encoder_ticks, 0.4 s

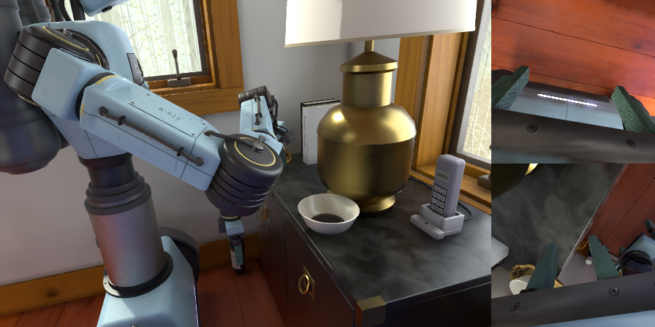R joints 54 27 -70 111 47 -85 -54, 431 -36 641, 30 23 -93, -73 -58 -38, 40. L joints 27 12 -77 79 30 -76 67, 293 19 362, 0 0 -100, 0 -100 0, 110. Torso joints 50. Camera 197 -754 955, 18 91 -36, 97 -23 -8
2664,2355,1255,3316,2586,1078,1435,40,2352,2180,1177,2949,2385,1178,2816,110,50

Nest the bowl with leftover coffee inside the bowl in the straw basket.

2612,2537,1310,3411,2595,1097,1493,40,2352,2180,1177,2949,2384,1178,2816,110,50
